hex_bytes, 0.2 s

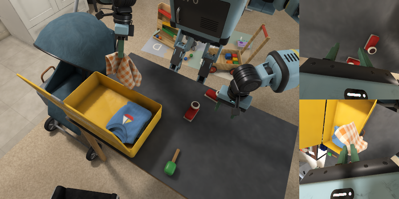R -116 516 582, -13 93 -34, -9 33 94, 11. L 312 664 396, 0 100 -1, -85 0 52, 58. Base. Camera 806, 0 82 57, 100 0 0

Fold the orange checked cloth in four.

9C876F86C8658BD990F1D800800800800800800787800800800
